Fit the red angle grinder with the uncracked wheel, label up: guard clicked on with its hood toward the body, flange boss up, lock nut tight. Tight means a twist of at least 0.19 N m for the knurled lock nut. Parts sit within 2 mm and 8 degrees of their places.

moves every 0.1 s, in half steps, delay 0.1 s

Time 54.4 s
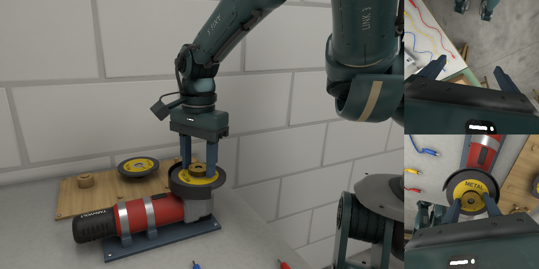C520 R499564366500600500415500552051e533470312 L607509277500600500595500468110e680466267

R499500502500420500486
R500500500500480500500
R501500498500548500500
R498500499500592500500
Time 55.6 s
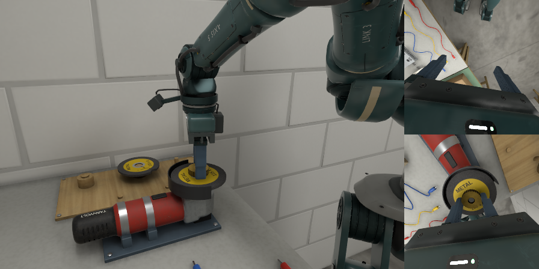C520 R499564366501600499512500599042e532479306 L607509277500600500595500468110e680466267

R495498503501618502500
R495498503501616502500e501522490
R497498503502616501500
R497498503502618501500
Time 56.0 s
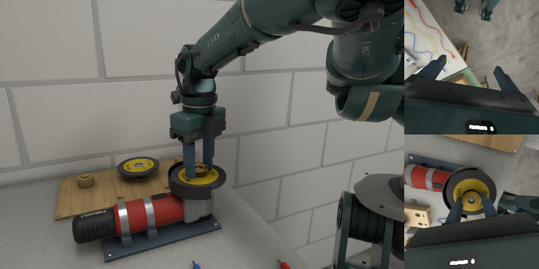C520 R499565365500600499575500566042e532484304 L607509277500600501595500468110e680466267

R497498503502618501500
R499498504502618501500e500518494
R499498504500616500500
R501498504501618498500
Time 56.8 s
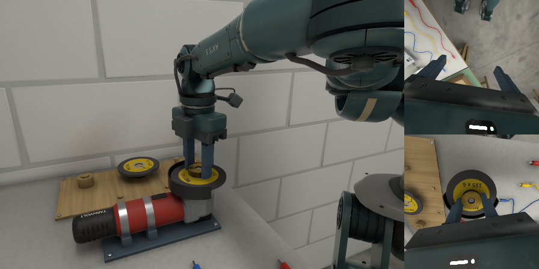C520 R498565366500600500558500419041e532492301 L607509277500600500595500468110e680466267

R503498503501616498500
R504498501501618498500
R504498501500616500500e501510496
R504498499500606500500
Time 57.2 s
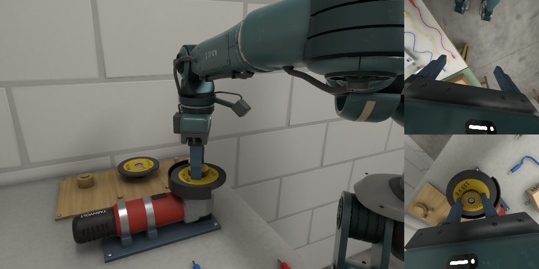C520 R498565366500600500479500402041e532496300 L607509278500600500595500468110e680466267

R504498499498590499500
R502498499498554499500
hold
R503498497500504500500
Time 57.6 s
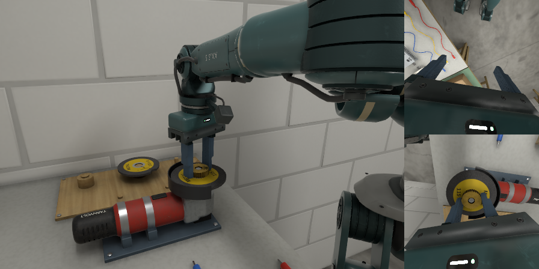C520 R498565366500600500427500432041e532498300 L607509278500600500595500468110e680466267

hold
hold
R500500500500500500500
hold
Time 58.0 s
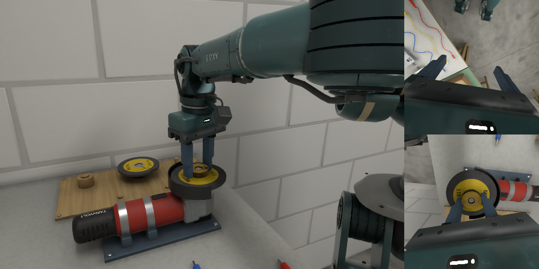C520 R498565366500600501425500433041e532498299 L607509278500600500595500468110e680466267

hold
hold
R502498499498466499510
R503498497499430498500
R503498497501404498500
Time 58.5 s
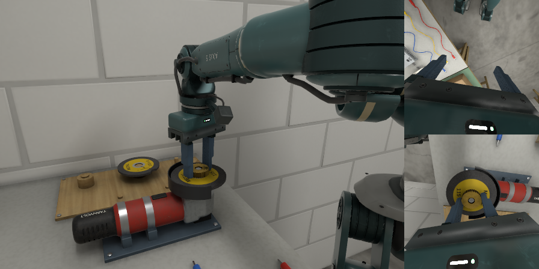C520 R498565366500600500432500427041e532498300 L607509278500600500595500468110e680466267

R500500500500390500500
R500500500500388500500
R499500502500386500500
R500500500500384500500
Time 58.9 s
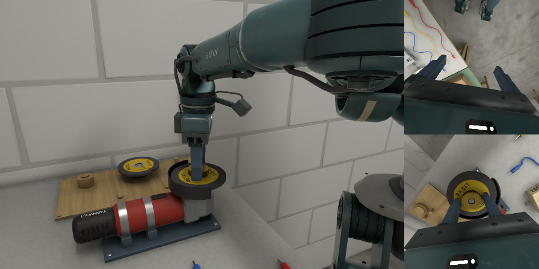C520 R499565366500600500499500400051e532495300 L607509278500600500595500468110e680466267

R500500500500384500500
R500500500500384500500
R500500500500386500500
R500500500500384500500
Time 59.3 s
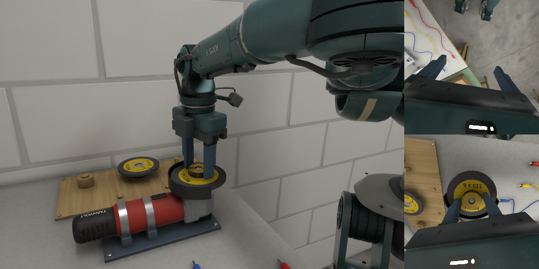C520 R499565366500600500573500432051e532492301 L607509278500600500595500468110e680466267

R500500500500384500500
R500500500500386500500
R500500500499386502500
R499500502499386502500
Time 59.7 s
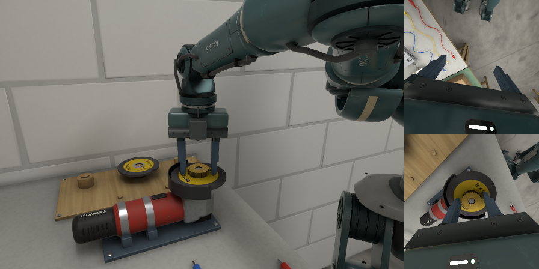C520 R499565366500600500600500509051e532488302 L607509278500600500595500468110e680466267

R499500502500386500500e499474510
R500500500502384501500
R500500500500386500500
R500500500500384500500
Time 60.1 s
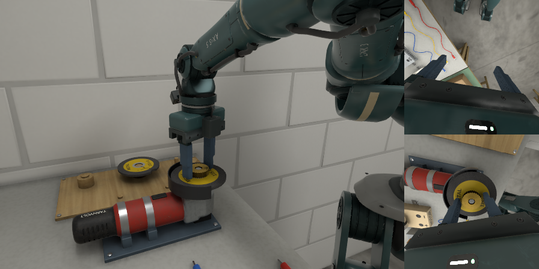C520 R498565366500600500561500579051e532483304 L607509278500600500595500468110e680466267

R500500500500386500500
R500500500500384500500
R500500500500386500500
R500500500499386502500
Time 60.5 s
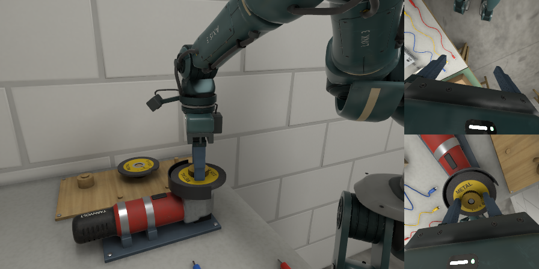C520 R499565366500600500481500598051e532478307 L607509278500600500595500468110e680466267

R500500500499384502500
R500500500502386501500
R500500500502388501500
R500498500500396500500
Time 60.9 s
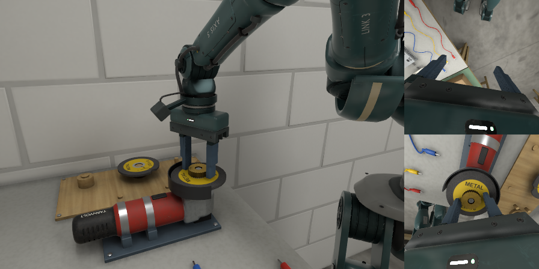C520 R499565366500600500415500552051e533472310 L607509278500600500595500468110e680466267

R499500502500420500486
R499500502500482500500
R500500500500548500500
R499500498500590500500
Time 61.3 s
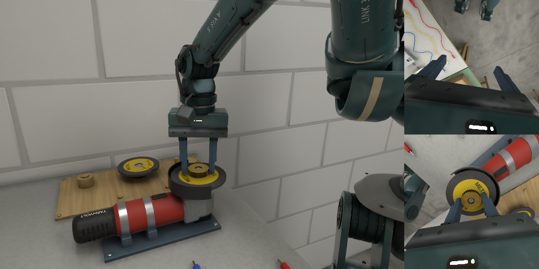C520 R499565366500600500400500505041e533468313 L607509278500600500595500468110e680466267

R498500499500608500500
R498500499500616500496
R498500499500616500500
R498500499500616500500e500524485
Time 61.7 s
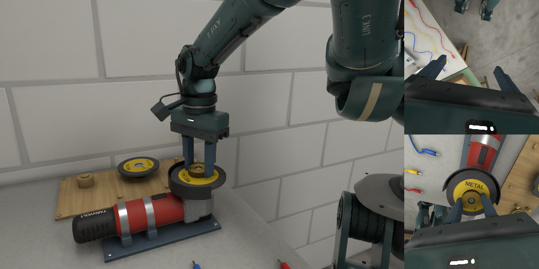C520 R499565366500600500428500570041e533474309 L608509277500600500595500468110e680466267

R496500499500614500500
R496500501500616500500
R496500501500616500500
R496500501500616500500
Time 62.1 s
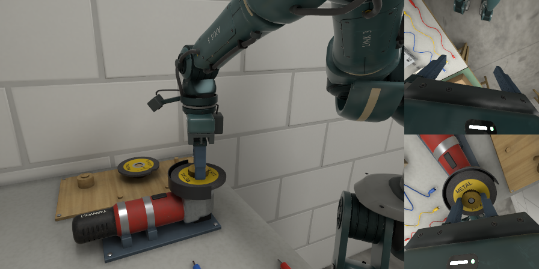C520 R499565366500600500503500600041e533480305 L608509277500600500595500468110e680466267

R498500501499616502500
R498500501499614502500e500516492
R497500503500616500500
R497500503500616500500
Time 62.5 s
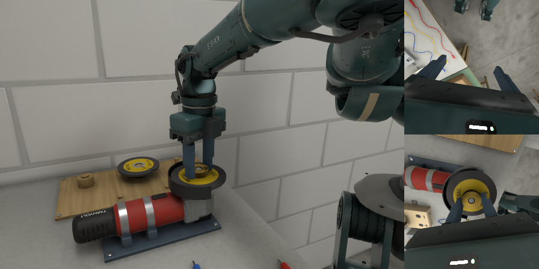C520 R499565366500600500576500565041e532485303 L607509277500600500595500468110e680466267

R497500503500618500500
R499500504502614501500
R499500504502616501500e502516492
R499500504500616500500
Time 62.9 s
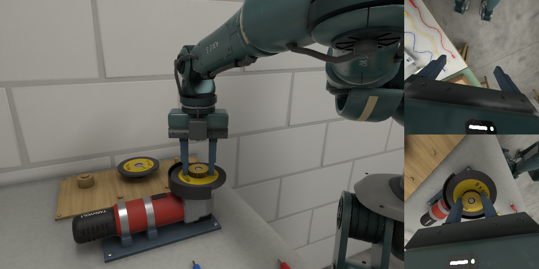C520 R499565366500600500599500487041e532490302 L607509277500600500595500468110e680466267

R501500502500616500500
R501500502501616498500
R501500502501616498500
R501500502501616498500e499512496
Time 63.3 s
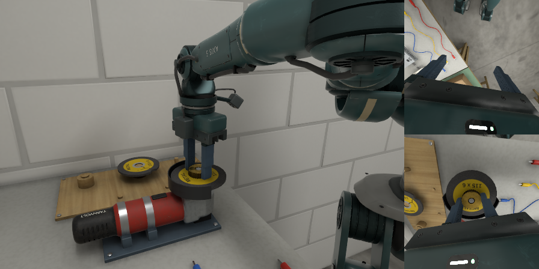C520 R498565366500600500557500418041e532493301 L607509277500600500595500468110e680466267

R502498501501614498500
R502498501500614500500
R502498501500614500500
R502498501500604500500
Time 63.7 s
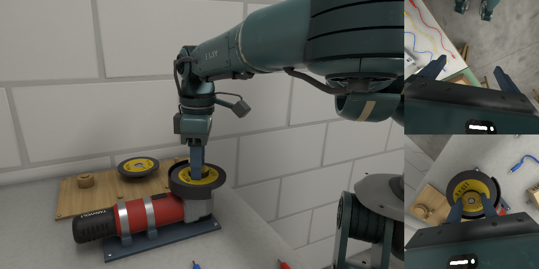C520 R498565366500600500477500403041e532496300 L607509278500600500595500468110e680466267

R502498499498588499500
R502498499498552499500
R502498499500520500500
hold
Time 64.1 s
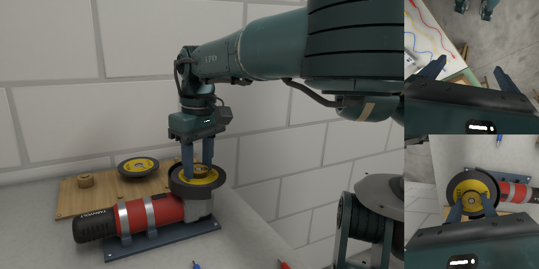C520 R498565366500600500425500434041e532499299 L607509278500600500595500468110e680466267

hold
R502498499500468500510e501486502
R502498499500434500500
R501498498500408500500
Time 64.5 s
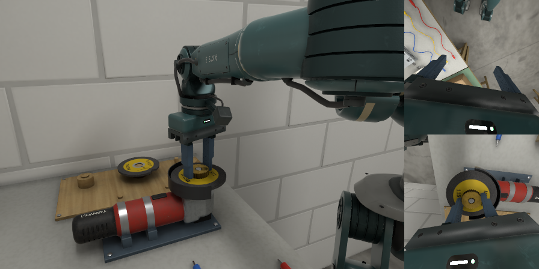C520 R498565366500600500430500429045e532498299 L607509278500600500595500468110e680466267

R500500500500398500500
R498502499500394500500
R500500500500394500500
R500500500500394500500
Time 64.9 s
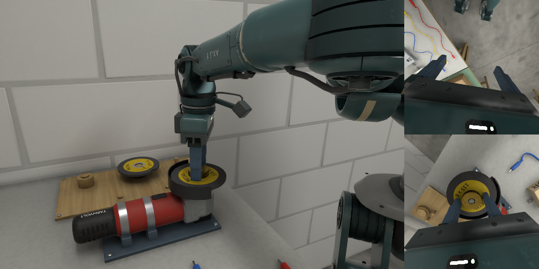C520 R499565366500600500493500400051e532495300 L607509278500600500595500468110e680466267

R500500500500394500500
R500500500500394500500
R500500500500392500500
R500500500502394501500
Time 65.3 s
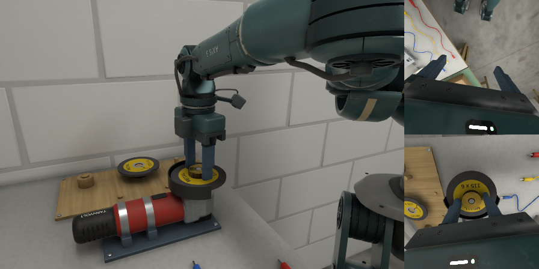C520 R499565366500600500572500430051e532492301 L607509278500600500595500468110e680466267

R499500502502394501500
R500500500500392500500
R500500500500394500500
R500500500500394500500
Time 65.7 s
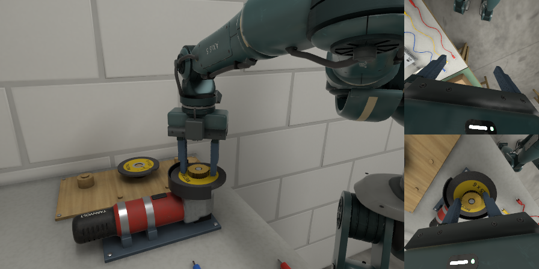C520 R499565366500600500600500491051e532490302 L607509277500600500595500468110e680466267

R500500500500394500500
R500500500500394500500
R499500502500392500500
R500500500500392500500
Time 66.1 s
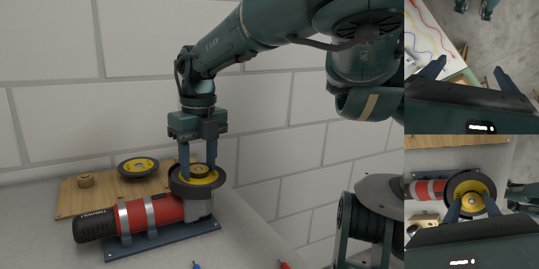C520 R498565366500600500578500563051e532486303 L607509278500600500595500468110e680466267

R500500500499394502500e503472511
R500500500499394502500
R499500502500394500500
R500500500502394501500
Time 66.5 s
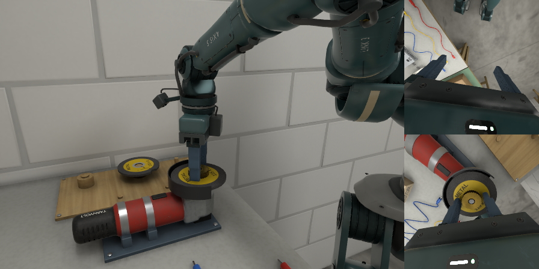C520 R499565366500600500502500600051e532480306 L607509277500600500595500468110e680466267

R500500500500396500500
R500500500500404500500
R500500500500424500487
R500500500500482500500
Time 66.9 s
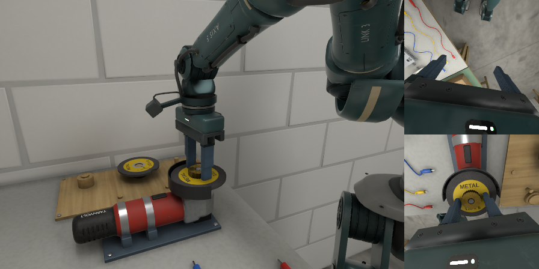C520 R499565366500600500442500581051e532476308 L607509277500600500595500468110e680466267

R500500500500544500500
R498500501500582500500
R498500501500598500500
R498500501500604500496
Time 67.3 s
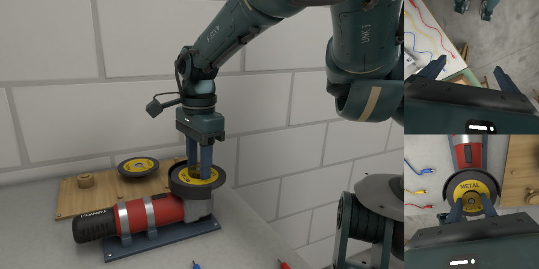C520 R499565366500600500456500590041e532478307 L607509277500600500595500468110e680466267

R498500501500606500500
R498500501500606500500e499520489
R498500501500606500500
R499500502500608500500
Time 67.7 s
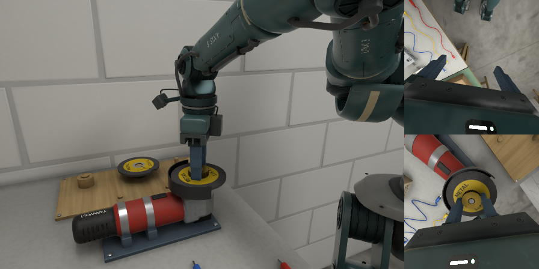C520 R499565366500600500528500596041e532483304 L607509277500600500595500468110e680466267

R499500502500606500500
R499500502500606500500e500516494
R499500502500604500500
R499500502500606500500
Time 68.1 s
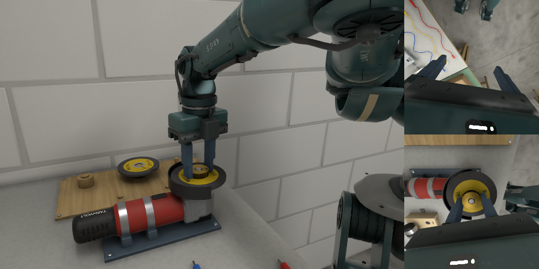C520 R499565366500600500586500551041e532487303 L607509277500600501595500468110e680466267

R499500502500606500500
R499500502500596500500
R499500502500584500500
R499500502500572500500e498504499
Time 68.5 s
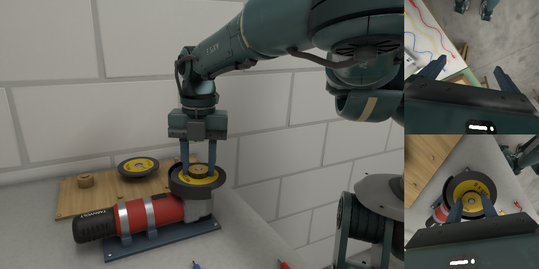C520 R499565366500600500598500480041e532491301 L607509277500600501595500468110e680466267

R499500502500562500500
R499500502500556500500
R500500500500558500500
R500500500500558500500
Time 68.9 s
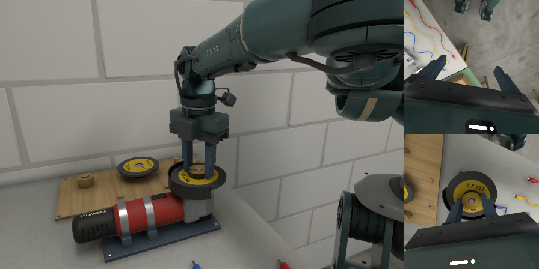C520 R499565366500600500579500439041e532492301 L607509277500600500595500468110e680466267

R500500500500500500500
hold
hold
hold
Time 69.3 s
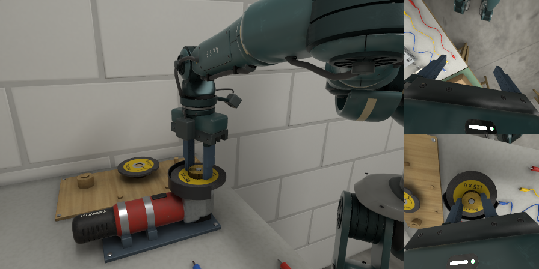C520 R499565366500600500572500430041e532493301 L607509277500600500595500468110e680466267

hold
R500500500500500500500
R500500500500508500500
R500500500500518500500
R500500500500526500500
R500500500500526500500
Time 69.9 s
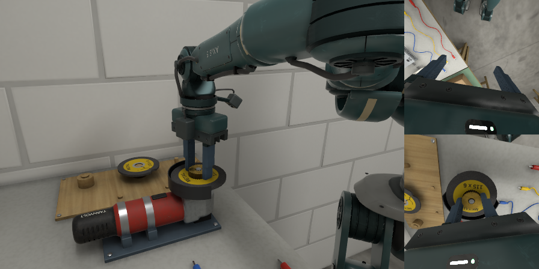C520 R499565366500600500568500427041e532493301 L607509278500600500595500468110e680466267

R500500500500526500500
R500500500500526500500
R500500500500518500500
hold
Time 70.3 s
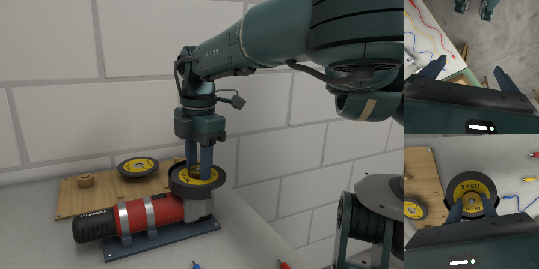C520 R498565366500600500555500416041e532494300 L607509278500600500595500468110e680466267

hold
R500498500500504500523
hold
hold
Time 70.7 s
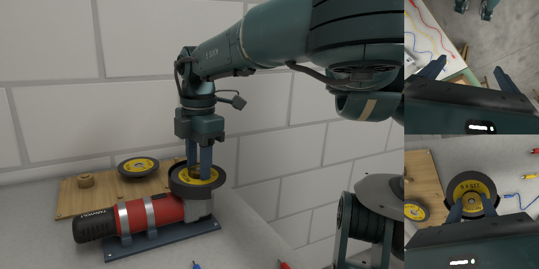C520 R498565366500600500552500415044e532494300 L607509278500600500595500468110e680466267

R500498500
R500488500
R502474501
R502450501
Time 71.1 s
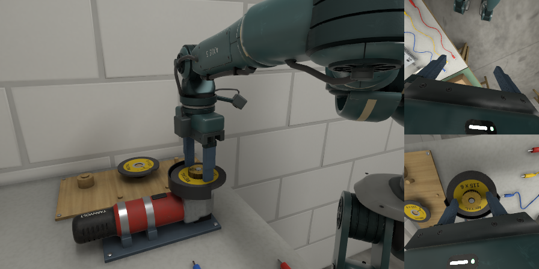C520 R498563366500600500551500414064e533493300 L607509278500600500595500468110e680466267

R504428501
R516412500
R529408500e538454498
R542416499
